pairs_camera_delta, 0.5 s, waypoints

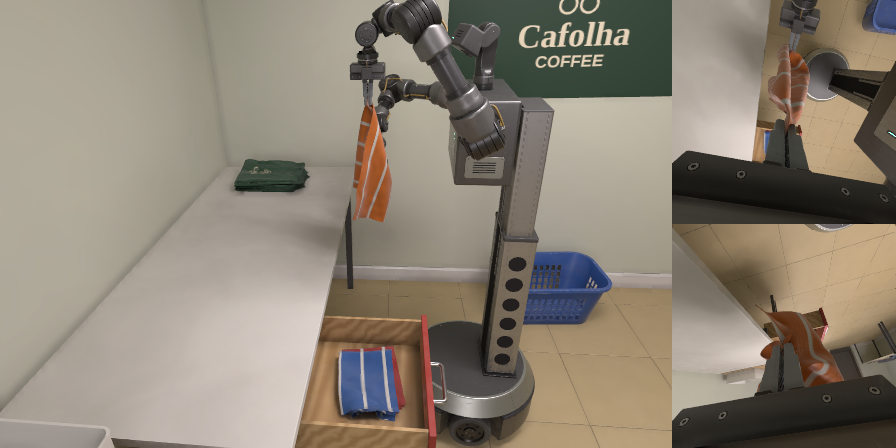R 144 -140 1831, -8 95 -31, 99 3 -16, 3. L 106 -407 1537, 4 88 46, 99 4 -16, 2. Base. Camera 1723, -4 -89 -46

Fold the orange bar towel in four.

R: position x=+1 y=-1 z=+0 rotation rx=+0.0 ry=+0.1 rz=+0.0 grip=-3 | L: position x=+0 y=+0 z=+0 rotation rx=+0.0 ry=+0.1 rz=+0.0 grip=-2 | base forward=+0 left=+0 turn_left=+0.0
